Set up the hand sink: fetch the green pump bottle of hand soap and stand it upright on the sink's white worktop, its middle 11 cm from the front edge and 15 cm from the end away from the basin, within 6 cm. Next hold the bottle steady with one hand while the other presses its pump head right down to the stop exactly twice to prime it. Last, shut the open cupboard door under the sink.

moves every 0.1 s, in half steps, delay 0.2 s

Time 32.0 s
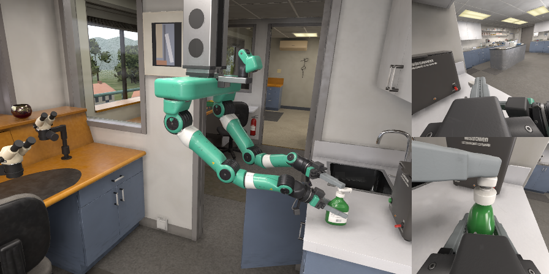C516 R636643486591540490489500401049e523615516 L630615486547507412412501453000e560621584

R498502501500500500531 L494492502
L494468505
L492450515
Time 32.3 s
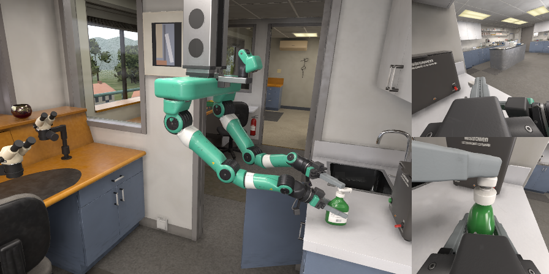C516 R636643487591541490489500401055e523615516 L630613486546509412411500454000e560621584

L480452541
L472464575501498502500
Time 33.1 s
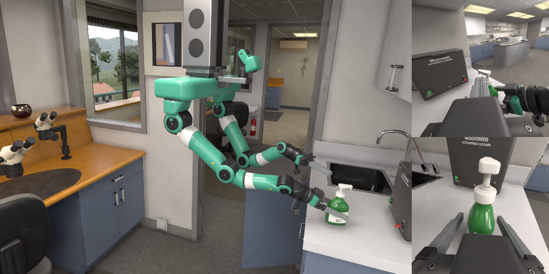C516 R634643487591540490489500401080e522616517 L626614513555515418417500444000e552633597

R409484511498500486500 L505570655508472506500
R397482513498500486500 L507570656508472506500
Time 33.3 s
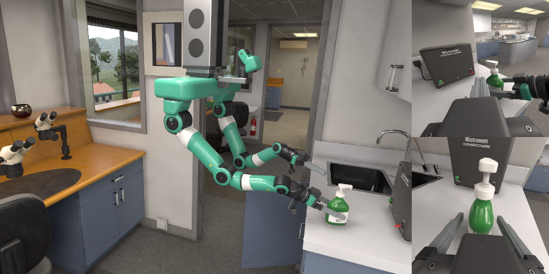C516 R628642487592538490489500401080e517621518 L626619525561518422421500438000e548637603

R393484514498500486500 L508570655508472506500
R391488513499500487500 L508570655508470506500
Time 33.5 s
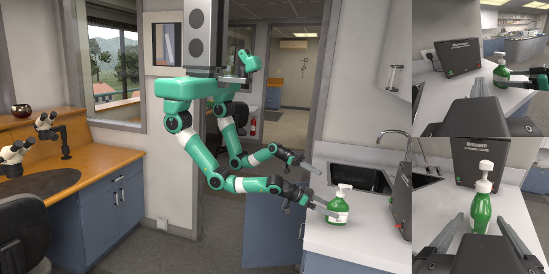C516 R620641488593534490489500401080e510628520 L626624536566520427426500433000e543640610

R393492514499500490500 L507570656507470508500
R397494513499500490500 L507570656507470508500
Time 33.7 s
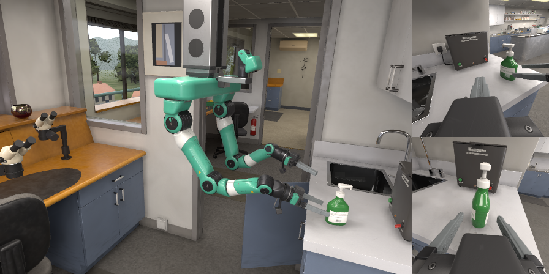C516 R614640489594532489489500401080e503633522 L627628545569522431429500429000e538642615

R414496511 L507570656508470509500
R434498507 L505570655508470509500
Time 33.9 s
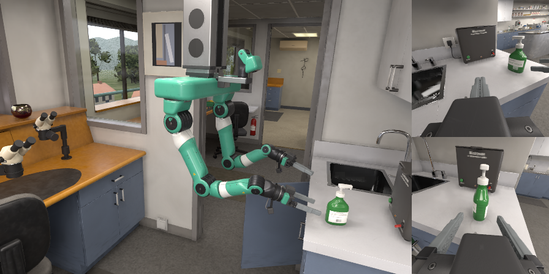C516 R606639490595530489489500401080e496637524 L627633556574525437435500424000e532643619

R459498504 L507570656508470509500
L505570658505470509500
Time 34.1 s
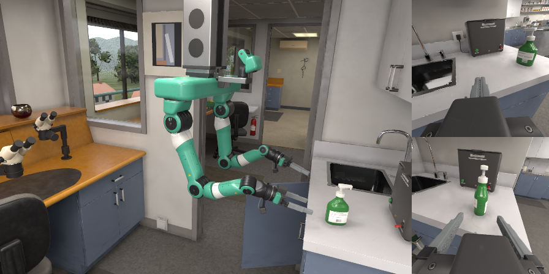C516 R600639490595528489489500401080e491639526 L628638568577528443441500420000e527644622

L505570658505470509500
L504570656505470509500
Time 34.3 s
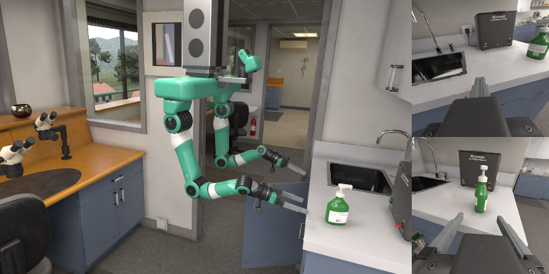C516 R598639491595528489489500401080e489640527 L628644582581531451448500415000e522644624

L504570656505470509500
L504570659505470509500
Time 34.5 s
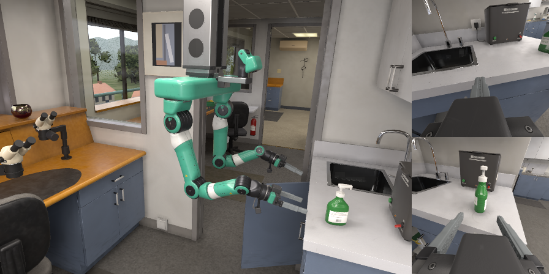C516 R598639491595528489489500401080e489640527 L629648591583533455453500412000e519644624

L504570659505470509500
L504572659504470510500
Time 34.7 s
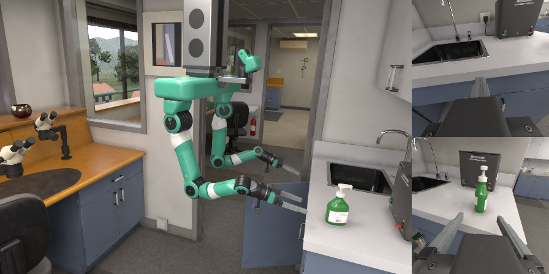C516 R597639491595528489489500401080e489640527 L629653602586535462459500409000e516644623

L504572659504470510500
L504570659504470510500
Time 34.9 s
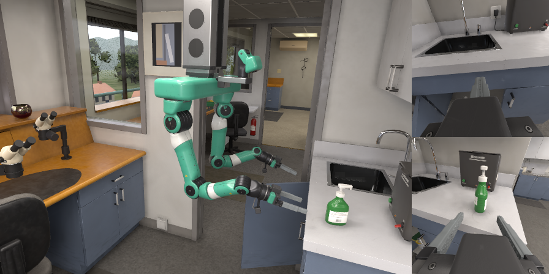C516 R597639491595528489489500401080e489640527 L629658614587537468466500406000e516644622

L501570659504470510500
L501570659504470510500
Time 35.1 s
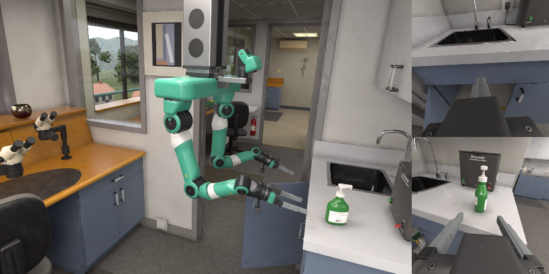C516 R598639491595528489489500401080e489640527 L629664626588540475473500404000e517644622

L501570659502470511500
L501570659503470513500
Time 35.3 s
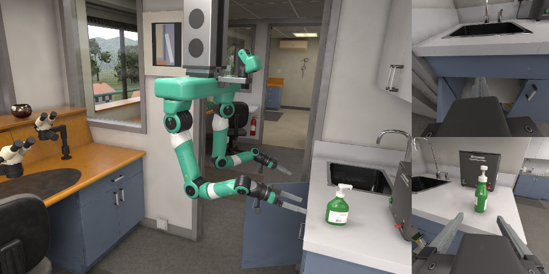C516 R598639491595528489489500401080e489640527 L630670640589543483482500402000e520644622

L501570659503468513500
L501570659502468511500
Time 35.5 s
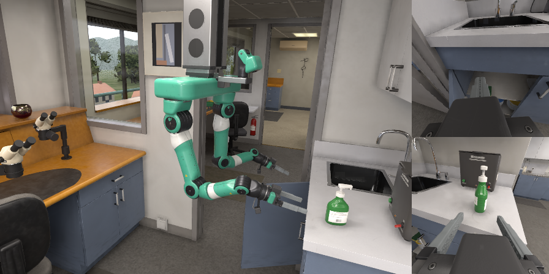C516 R598639491595528489489500401080e489640527 L630674649589545488487500401000e523644624

L500568654502470511500
L500564646501472510500
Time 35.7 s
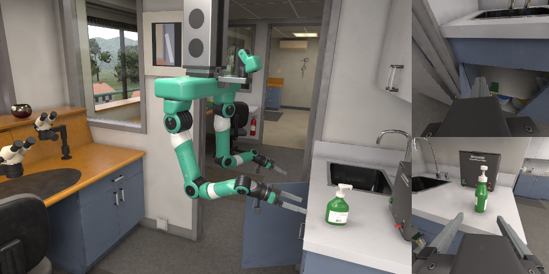C516 R598639491595528489489500401080e489640527 L630680663588548497497500400000e527644627

L498554622501476510500
L500542594501482507500
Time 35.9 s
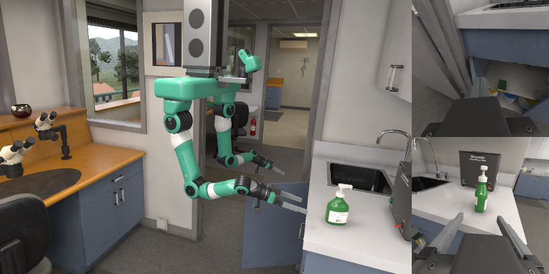C516 R598639491595528489489500401080e489640527 L630684672587549501502500400000e531643631

L499526559500488506500
L499514533
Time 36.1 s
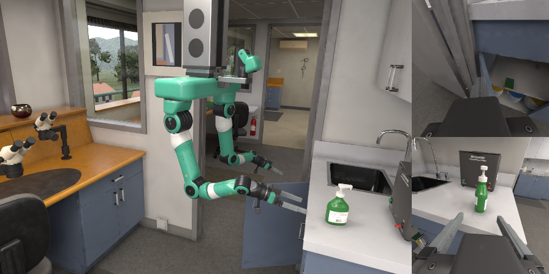C516 R598639491595528489489500401080e489640527 L630688681586551507508500400000e534642635

hold
L500502506501498502500
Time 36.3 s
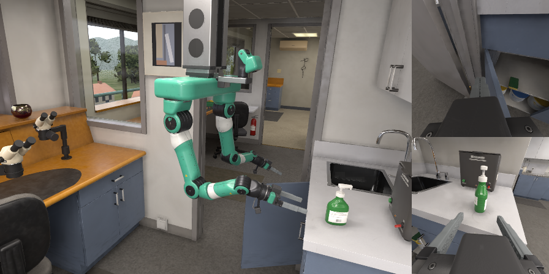C516 R598639491595528489489500401080e489640527 L630689683585552508509500400000e535642637

hold
L500500500
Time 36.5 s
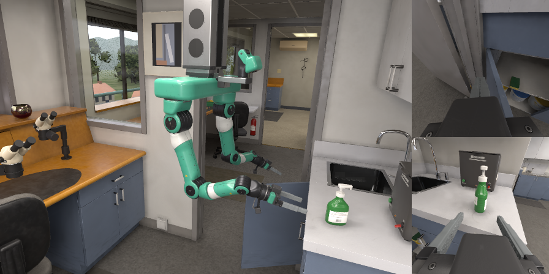C516 R598639491595528489489500401080e489640527 L630689684585552508510500400000e536641637

L500504500
L499518498500502506500
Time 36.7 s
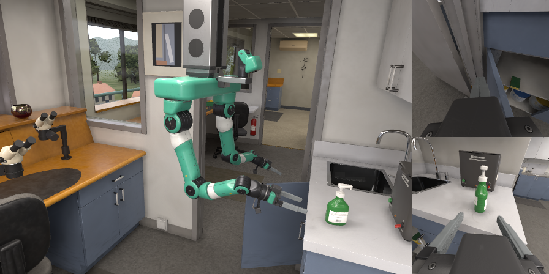C516 R598639491595528489489500401080e489640527 L630689684585552509510500400000e536641637

L500538497498504510500
L500570494499508517500
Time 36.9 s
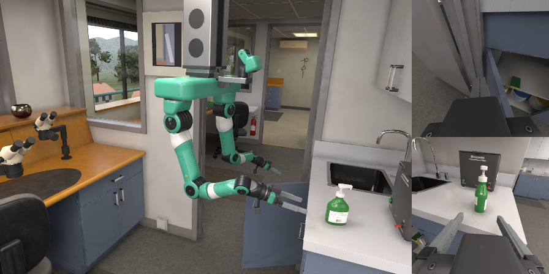C516 R598639491595528489489500401080e489640527 L630690684585553508510500400000e536641637

L500592484499510523500
L495590461500512524500
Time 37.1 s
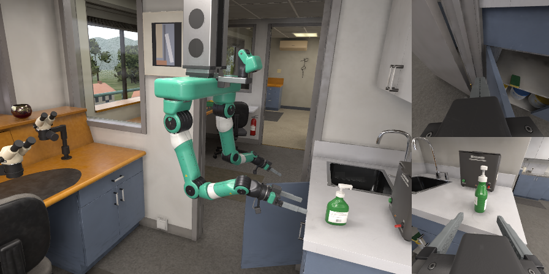C516 R598639491595528489489500401080e489640527 L630694684583555507508500400000e537641639

L490572434500510521500
L486546411499508514500
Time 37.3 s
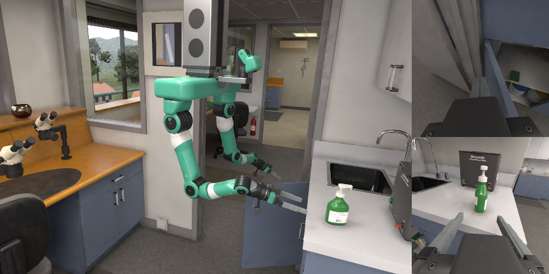C516 R598639491595528489489500401080e489640527 L630701682580560504505500400000e540640641

L486526396499506508500
L486510384500506503500
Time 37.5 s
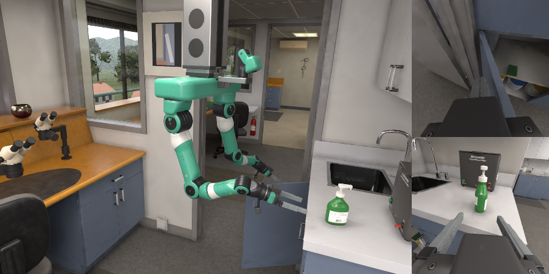C516 R598639491595528489489500401080e489640527 L629706675577564503503501400000e539640639

L482510361497510503500
L485506356498510501500
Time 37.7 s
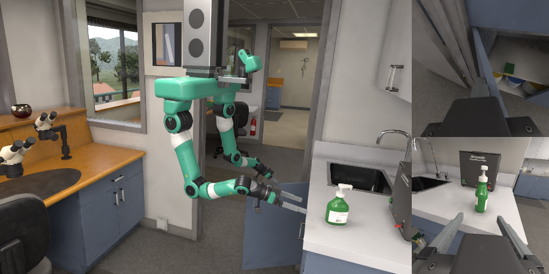C516 R598639491595528489489500401080e489640527 L629706669576565502502501400000e537642634

L499498360500510500500
L511498358500508500500
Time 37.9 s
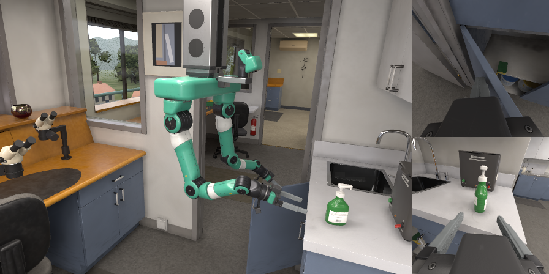C516 R597639491595528489489500401080e489640527 L627707658576565500500501400000e532643629

L520498360500508500500
L531498366499508498500
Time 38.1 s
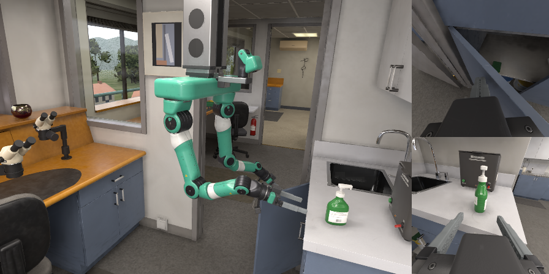C516 R597639491595528489489500401080e489640527 L628707645575566499497501400000e529644626

L540498372497508500500
R500500500 L546500380497508500500
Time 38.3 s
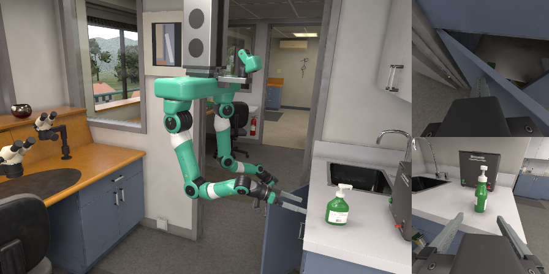C516 R598639491595528489489500401080e489640527 L630707638575566498496501400000e528644625

L550498390
L552498404500506500500
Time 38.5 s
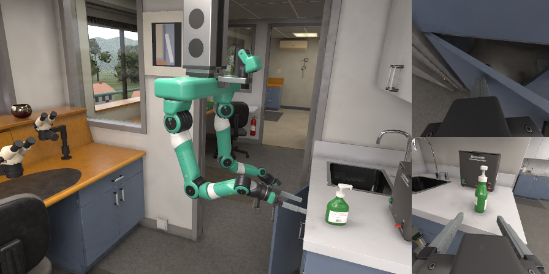C516 R598639491595528489489500401080e489640527 L633707628575566496494501400000e530643624

L550498414500506500500
L549498425
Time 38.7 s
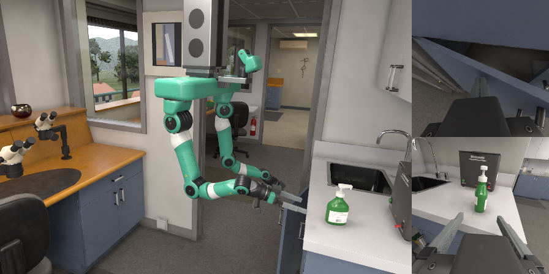C516 R597639491595528489489500401080e489640527 L637707621575566495493501400000e534643624

L545498434498506501500
L542500445
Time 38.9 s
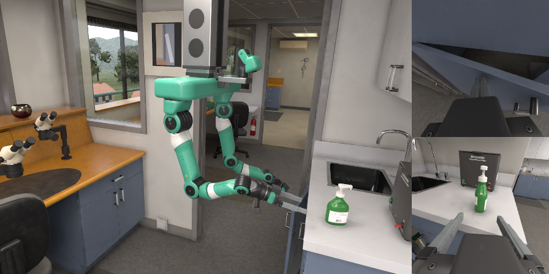C516 R597639491595528489489500401080e489640527 L641707614575566494491501400000e538642622

L535500456
L529500464500502500500
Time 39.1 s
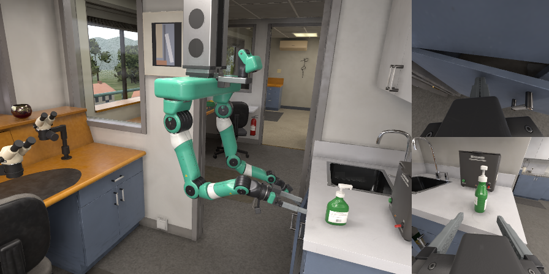C516 R598639491595528489489500401080e489640527 L644707610575566493490501400000e542641621

L526500469
L518500479500502500500
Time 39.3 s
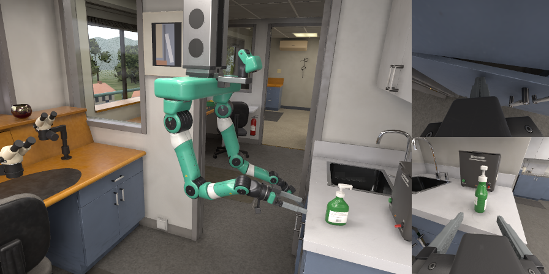C516 R598639491595528489489500401080e489640527 L647707607575566493490500401000e545640620

hold
hold
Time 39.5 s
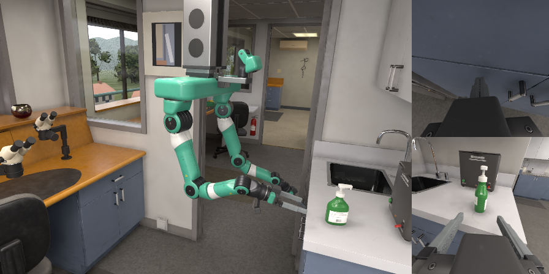C516 R598639491595528489489500401080e489640527 L648707605575566493490501401000e548639619

hold
hold
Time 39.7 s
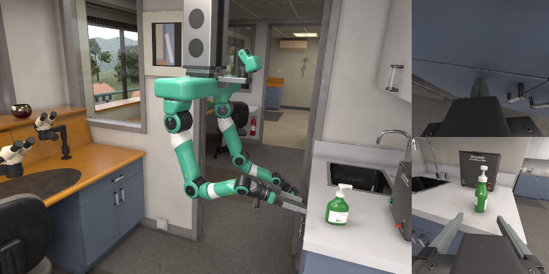C516 R598639491595528489489500401080e489640527 L649707605575566492489501401000e548639619

hold
L487496506
L472490514500500500540
L445482525500500500540
